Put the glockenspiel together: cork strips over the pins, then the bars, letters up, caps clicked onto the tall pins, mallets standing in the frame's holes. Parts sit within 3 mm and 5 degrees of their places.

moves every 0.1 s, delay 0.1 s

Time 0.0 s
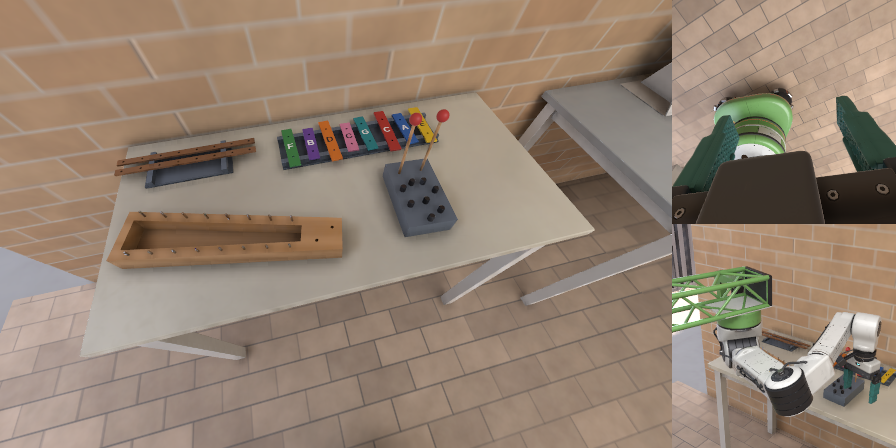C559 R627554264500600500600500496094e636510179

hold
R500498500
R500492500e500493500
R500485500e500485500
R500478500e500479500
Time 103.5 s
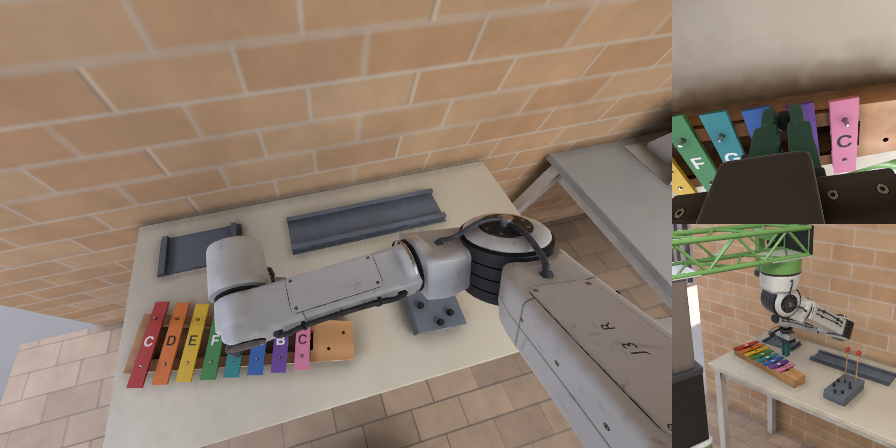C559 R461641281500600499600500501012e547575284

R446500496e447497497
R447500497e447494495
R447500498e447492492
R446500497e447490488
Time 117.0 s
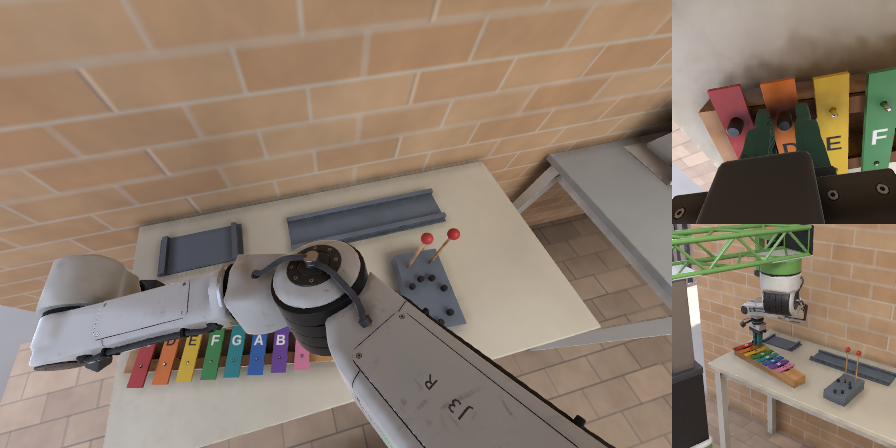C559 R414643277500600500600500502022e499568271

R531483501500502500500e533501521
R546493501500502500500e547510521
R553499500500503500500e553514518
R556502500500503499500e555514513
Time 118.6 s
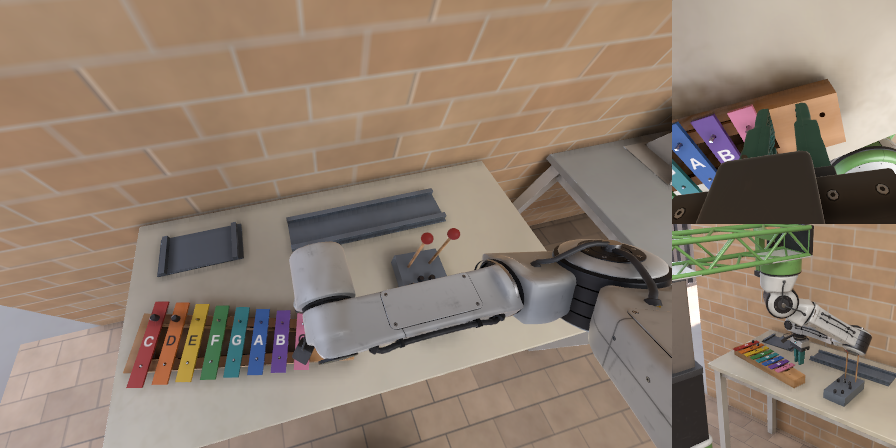C559 R501639279499600501599501486022e590575272

R556501501499503499500e549485474
R556501501500503499500e547483471
R556502501500503500500e545481468
R556502501500503500500e542480466
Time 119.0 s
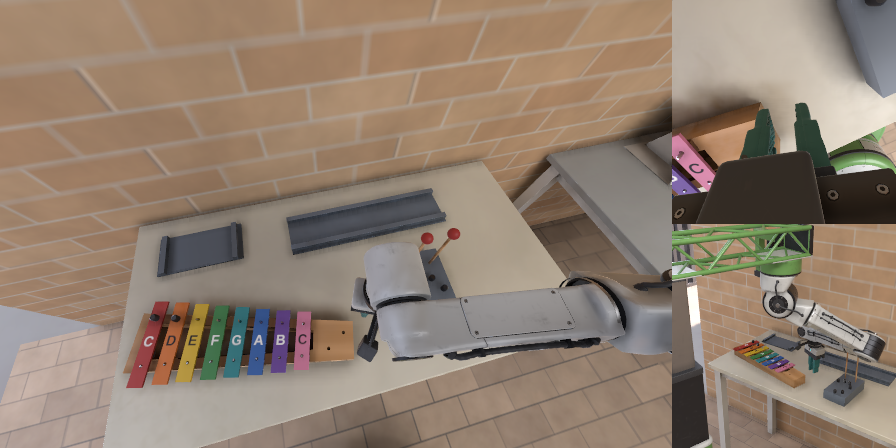C559 R526640280500600500598500482022e611568259

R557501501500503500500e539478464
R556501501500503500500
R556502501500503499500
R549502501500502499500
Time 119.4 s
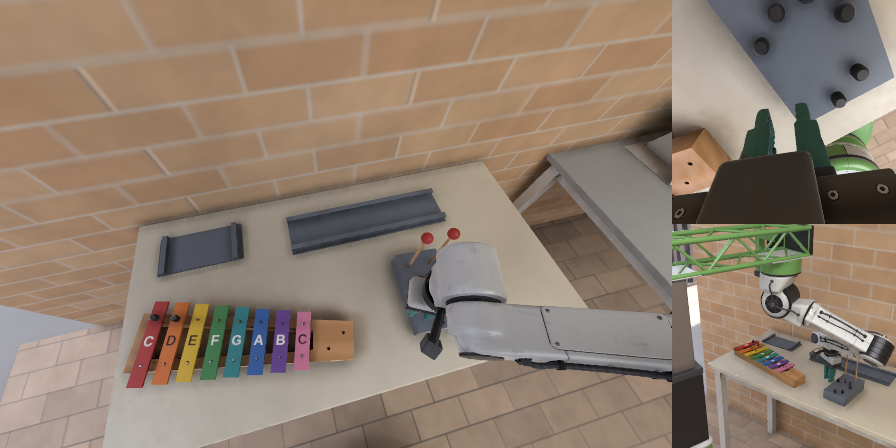C559 R550640281499600500597501477022e626558243

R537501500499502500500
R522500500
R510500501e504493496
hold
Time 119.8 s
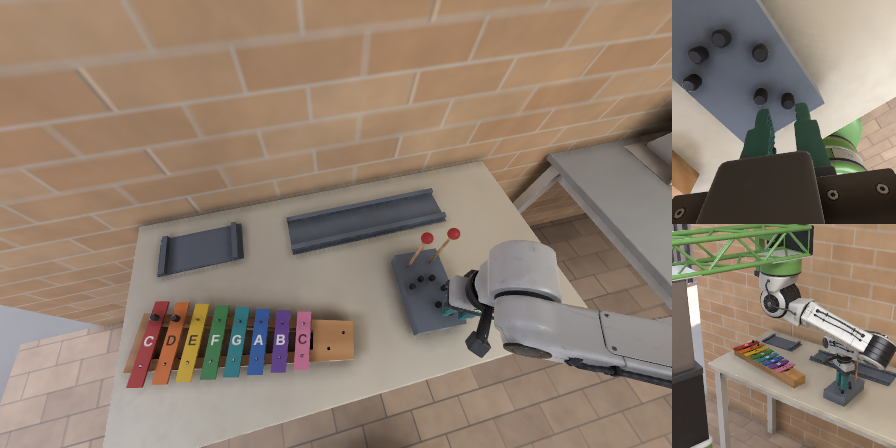C559 R564641281500600500597500475022e631554236

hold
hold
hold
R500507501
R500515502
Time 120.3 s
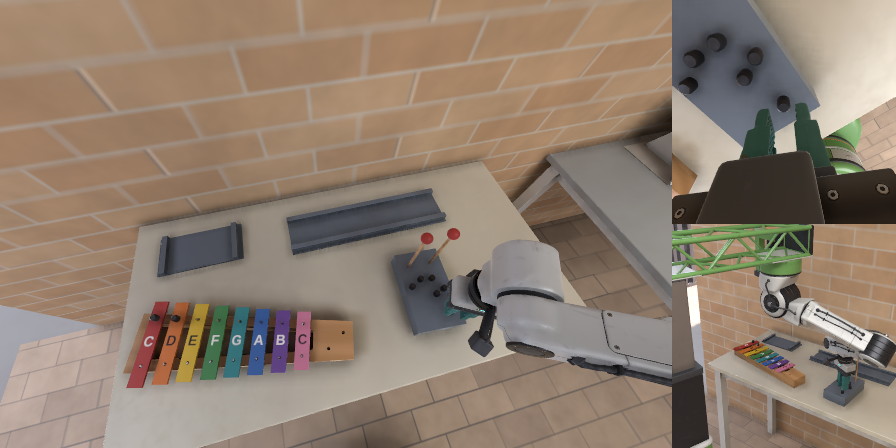C559 R564641281500600500597500475022e631554236

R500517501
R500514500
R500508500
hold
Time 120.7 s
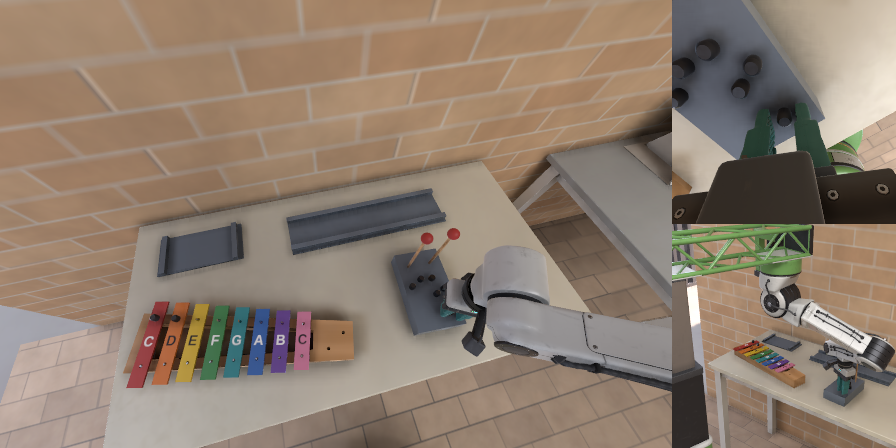C559 R564648281500600499597500475022e630558236

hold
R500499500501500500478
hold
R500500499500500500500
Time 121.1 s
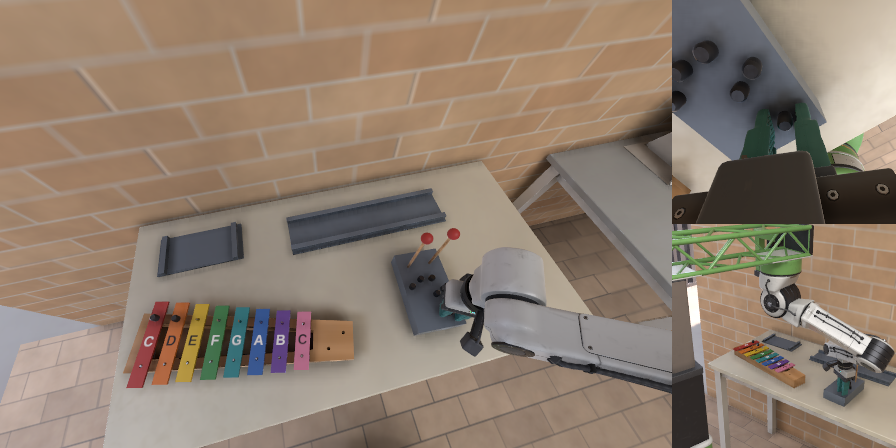C559 R564648282500600500597500475022e629558236

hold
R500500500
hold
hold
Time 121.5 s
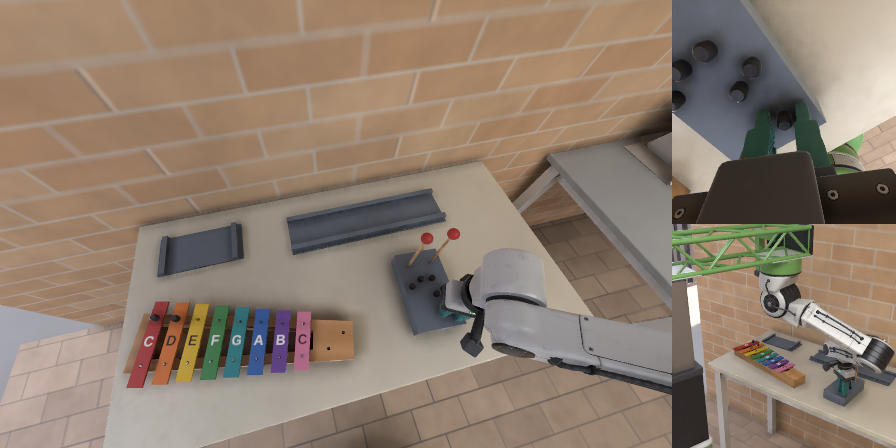C559 R564648282500600500597500475015e629558236

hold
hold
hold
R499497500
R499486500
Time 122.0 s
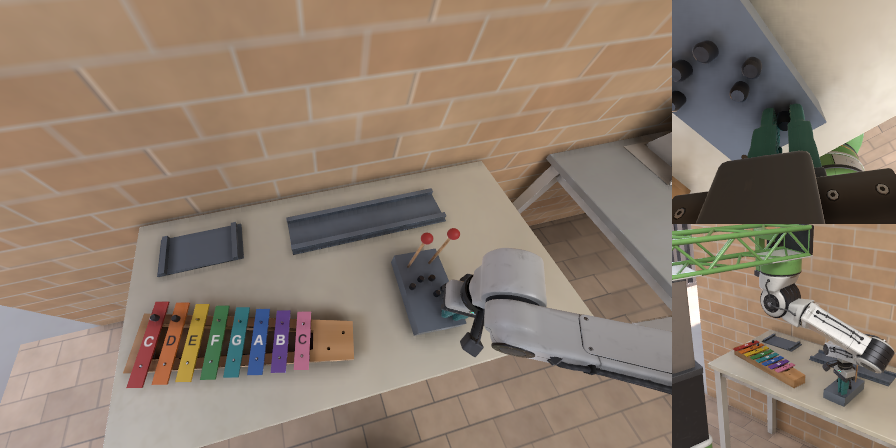C559 R564648282500600500597500475013e629558236

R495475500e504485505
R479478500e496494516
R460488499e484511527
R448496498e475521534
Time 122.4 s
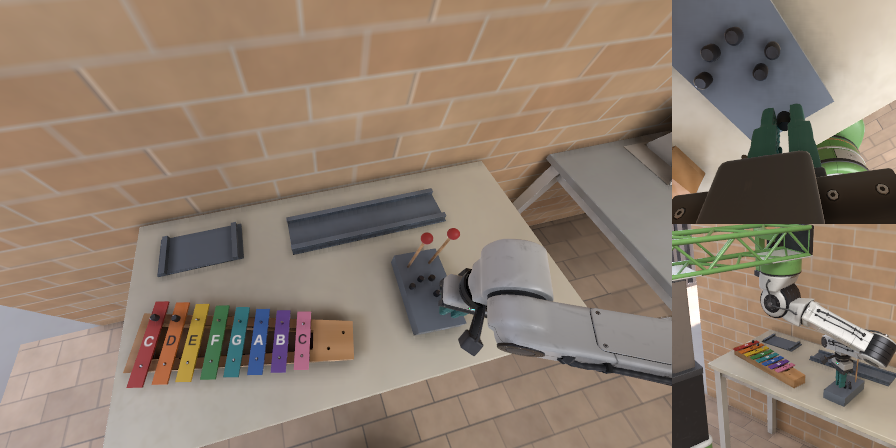C559 R555640281500600500597500475013e627557242

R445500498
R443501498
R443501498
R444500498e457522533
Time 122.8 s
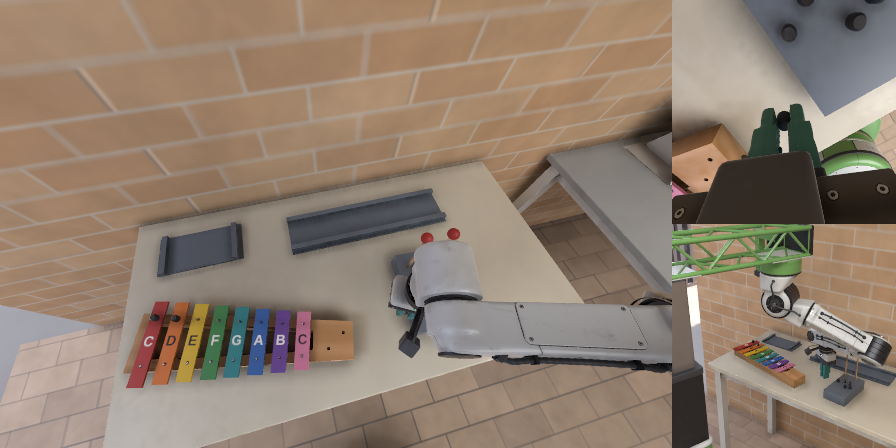C559 R531640280500600500597500475013e612568257

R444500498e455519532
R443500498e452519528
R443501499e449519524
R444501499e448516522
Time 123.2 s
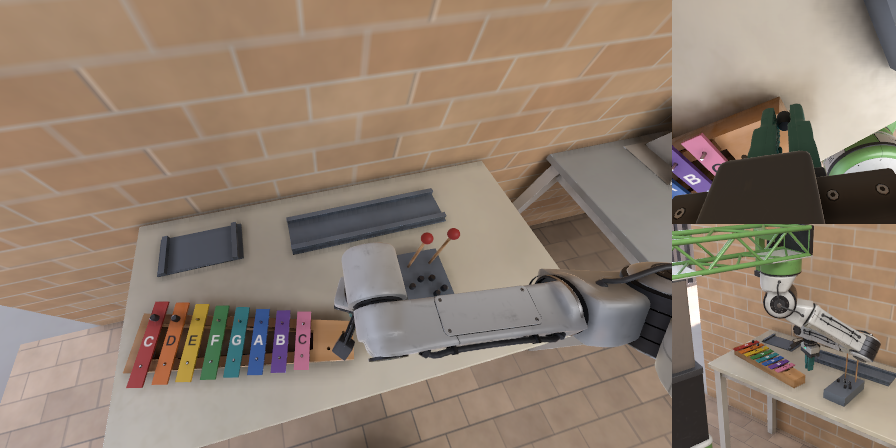C559 R506640280500600500597500475013e591577270

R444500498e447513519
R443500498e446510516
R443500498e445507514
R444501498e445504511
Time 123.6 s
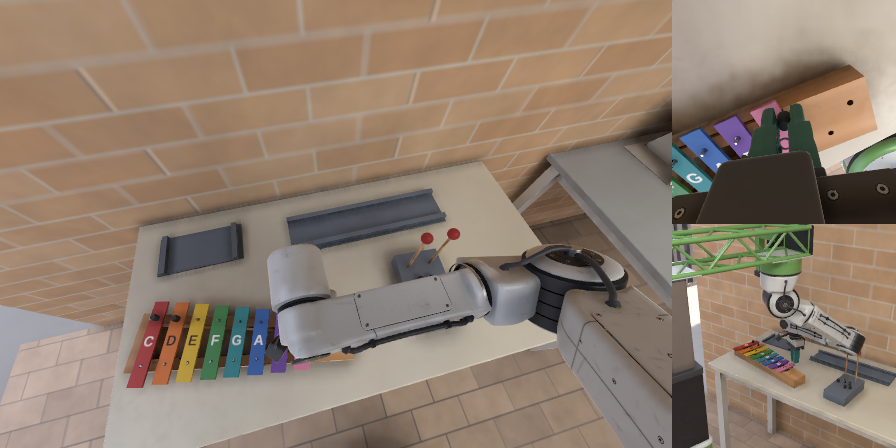C559 R482641279501600500597499475013e567581277

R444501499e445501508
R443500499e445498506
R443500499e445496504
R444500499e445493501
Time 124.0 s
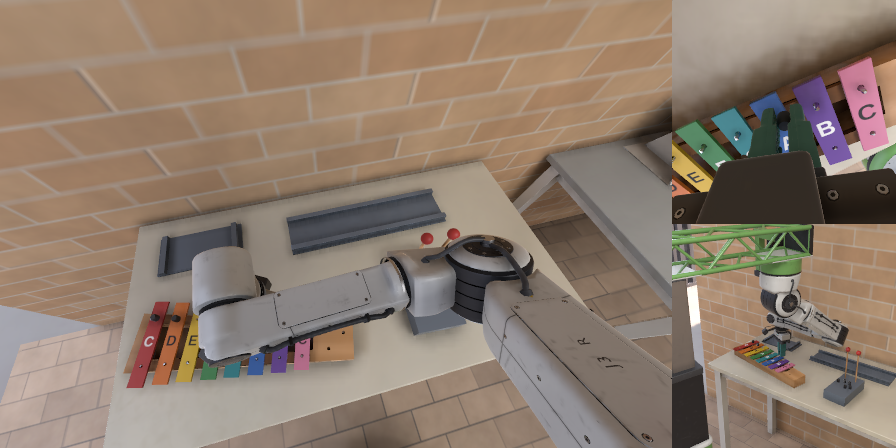C559 R457641278501600500597499475013e543580280

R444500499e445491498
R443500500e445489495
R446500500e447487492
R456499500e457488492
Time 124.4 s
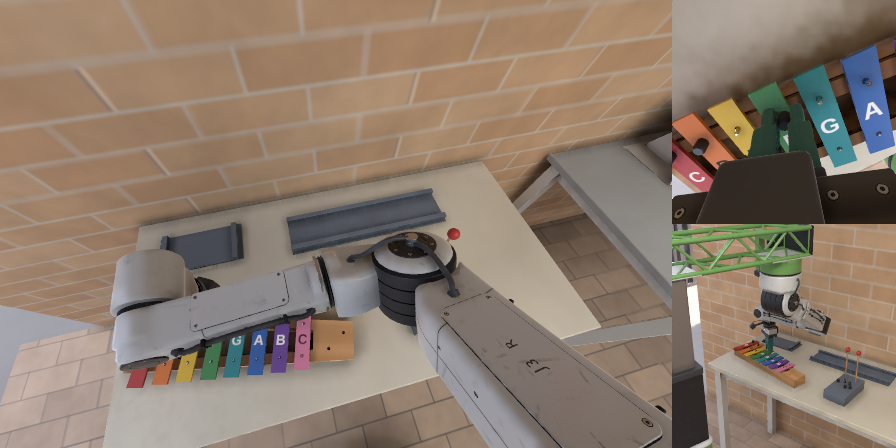C559 R434642277501600499597499475013e519576277

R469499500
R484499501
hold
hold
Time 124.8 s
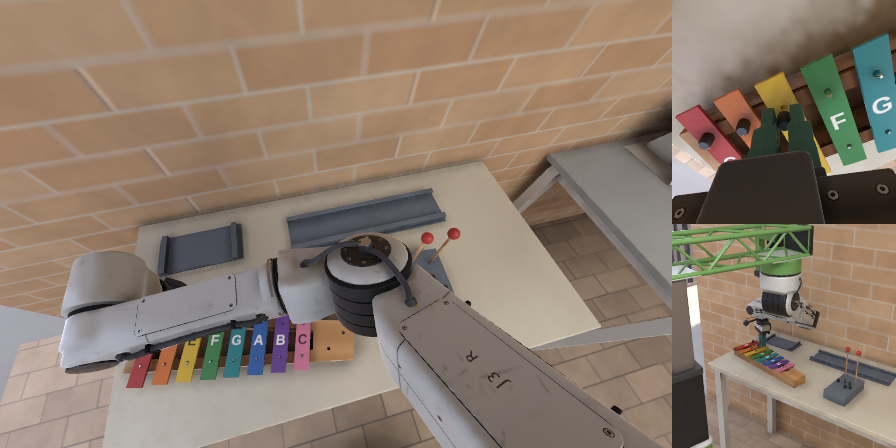C559 R425641277500600500597500475013e511573275

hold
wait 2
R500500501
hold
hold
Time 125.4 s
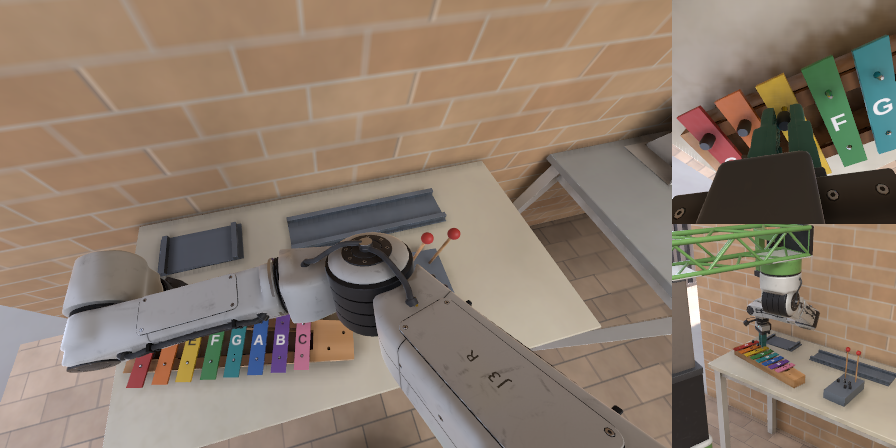C559 R425641277500600500597500475013e511573275

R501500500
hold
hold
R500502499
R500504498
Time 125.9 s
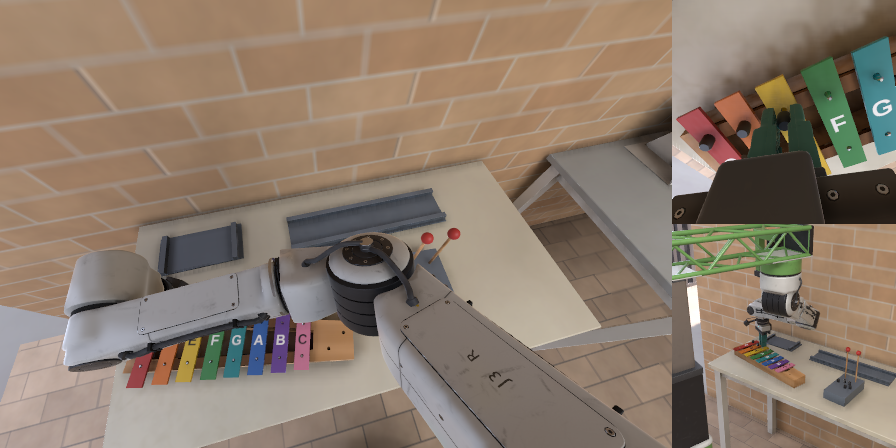C559 R425641277500600500597500475013e511574275

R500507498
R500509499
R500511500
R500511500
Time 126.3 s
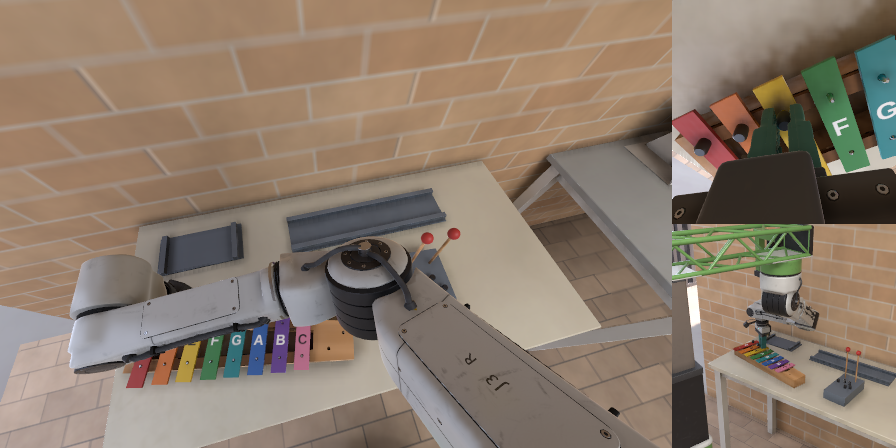C559 R425645276500600500597500475013e511575274

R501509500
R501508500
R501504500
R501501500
